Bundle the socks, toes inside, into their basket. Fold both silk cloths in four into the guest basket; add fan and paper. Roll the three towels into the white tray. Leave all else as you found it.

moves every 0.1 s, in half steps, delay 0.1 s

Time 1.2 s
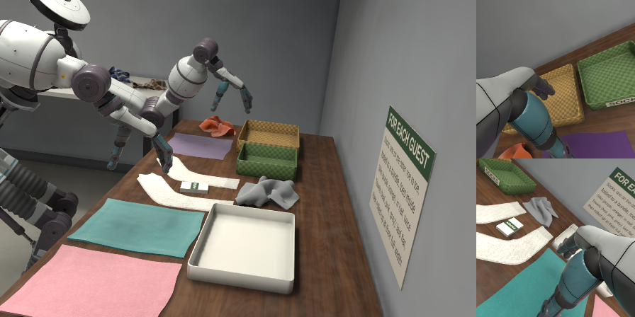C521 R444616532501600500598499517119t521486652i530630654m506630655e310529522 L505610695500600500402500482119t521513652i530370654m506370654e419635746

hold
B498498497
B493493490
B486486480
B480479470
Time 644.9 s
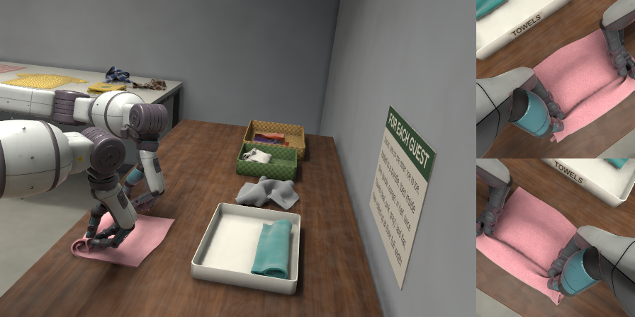C521 R430647484444581518582557499000t522544654i530564655m506562654e351580400 L438647529441581502423443527000t521456655i530438655m506439653e370603616

R512506499500500500500e504496509 L510504497501500502500
L507504500
hold
hold
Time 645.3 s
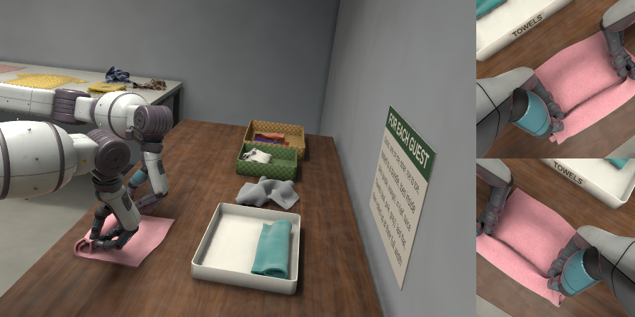C521 R431647484444581518582557499000t522544654i530564655m506562654e351579402 L439648529440580502423442526000t521456655i530438655m506439653e371602615

hold
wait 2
L497500500
R500498500 L497498500
hold
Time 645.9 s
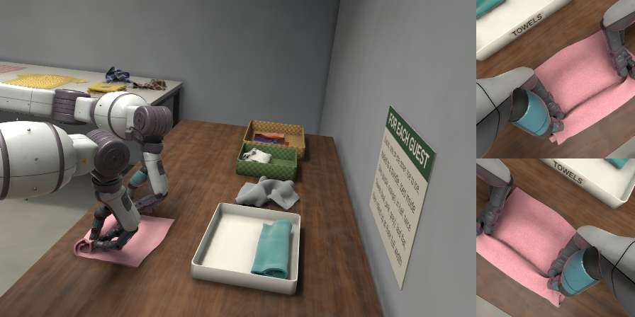C521 R431647484444581518582557499000t522544654i530564655m506562654e351579402 L439648529440580502423442526000t521456655i530438655m506439653e370602615

hold
hold
hold
R502500499498500494500i499489496 L502500499498498491500i499507497
R502498499496502485500t501510496i499496498m500503500 L502498499498498481500t501487496i499501499m500496501
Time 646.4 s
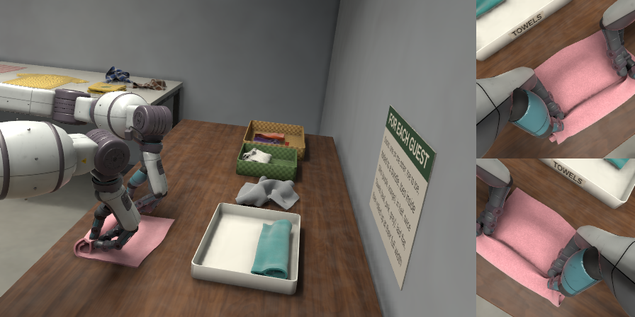C521 R431647484444581518582557499000t522544654i530564655m506562654e351579402 L439648529440580502423442526000t521456655i530438655m506439653e370602615

R502494499494502479500t500498499i500509500m500514501 L501496502499498478500t500501498i499488501m499486501
R501494502495502476500t500490499i500517500m500520501 L501494502499498478500t500510498i500480501m500480501
R503498500494502479500t500487499i500518500m500519500 L504496499499498478500t501513499i500480499m500482501
R504500499494502482500t500489500i500514499m500511500 L504498499500498480500
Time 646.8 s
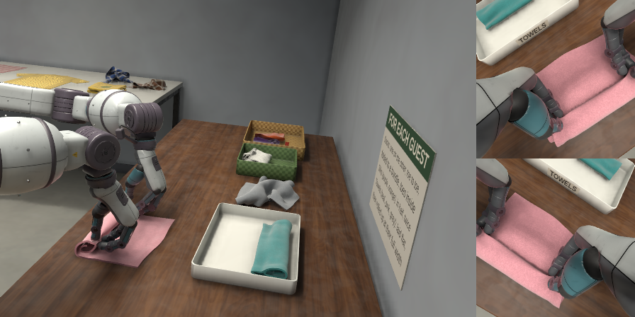C521 R432647484457589515589545496016t522540653i530575655m506577655e348577397 L440647529453589500414455526015t521460653i530425655m506424654e367603621

R506496501494500482500t500495500i500505499m500504500 L504498499500498480500i500495499
R506496501493500480500 L504496499500500480500t500501500
R503496500494502479500e490482487 L504496499500500480500
R504498499494502479500t500501500 L504498499500498480500
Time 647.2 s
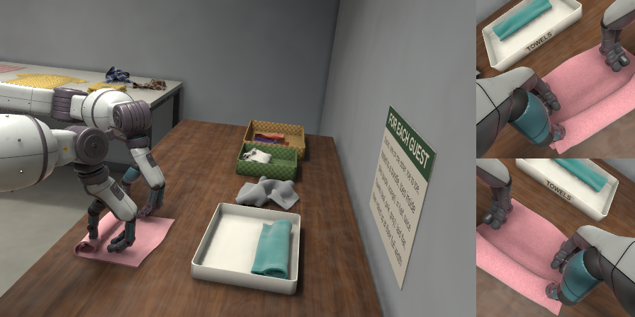C521 R434646484467594512594534494031t521532653i530584654m506584654e347575396 L441647529465594500409466525031t521468653i530417654m506417655e366603624

R504496499494502479500 L503500498500498480500
R506498501493500480500 L503498498500498480500
R506498501493500480500 L504498499499500478500
R504498499493500480500 L504498499500500477500
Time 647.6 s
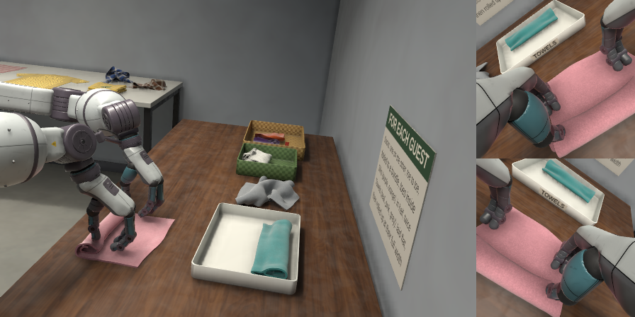C521 R436646484482598507598518491030t522533653i530583654m506584654e345573393 L443647528480598499405481524031t521468653i530417654m506417655e362604629

R503498500494500479500 L504498499500500477500
R503498500495500481500 L503498498500498480500
R503500500496502488500 L503500500499500488500
L502502499499500496500
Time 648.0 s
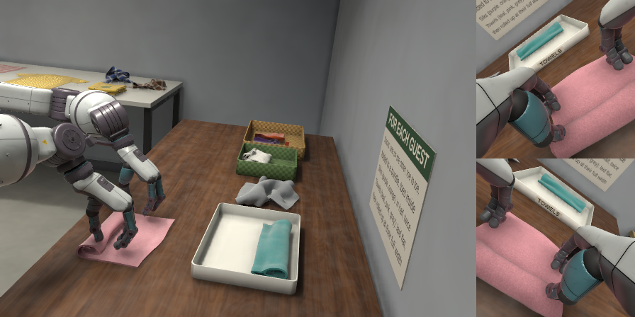C521 R437645483495600503599506491030t522533653i530583654m506584654e345573392 L444646528494600499403494524031t521468653i530417654m506417655e361605631

hold
hold
hold
R498488497499500496500t500499500i500501500 L499488498499500496500t500501501i500499501m500499500e501490504
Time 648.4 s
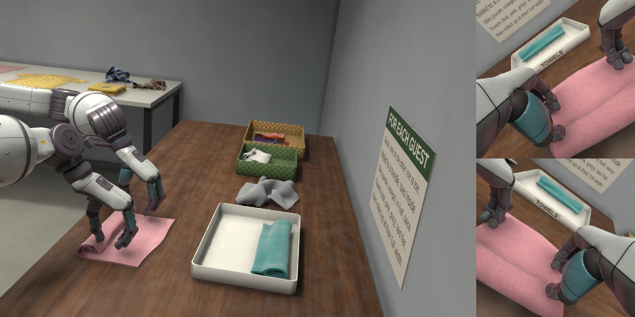C521 R437645483497600502599504490030t522533653i530583654m506584654e345573392 L445646528496600499403496524031t521468653i530417654m506417655e360606632

R498478497500500490500e490488487 L496478498500500490500
R495472496499500488500e490480490 L493470498497500487500i500499500
R493472498497500487500 L493470498497500487500
R487476503496500485500 L490476500499500486500
